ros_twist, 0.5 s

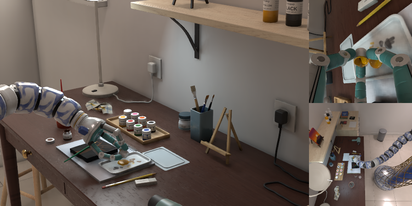R 607 420 50, 85 -17 -50, -46 20 -86, 21, tips 0 -17 146, 16 10 146, -17 10 146. Camera 997 -959 711, -19 92 -33, 98 19 -2

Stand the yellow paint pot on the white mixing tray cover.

twist: {linear: {x: 0.008, y: -0.004, z: -0.002}, angular: {x: 0.39, y: 0.84, z: 0.00}}
gripper: {position: 0.006}
thumb: {thumb_x: 0.000, thumb_y: 0.000, thumb_z: 0.000}
index: {index_x: 0.000, index_y: 0.000, index_z: 0.000}
middle: {middle_x: 0.000, middle_y: 0.000, middle_z: 0.000}
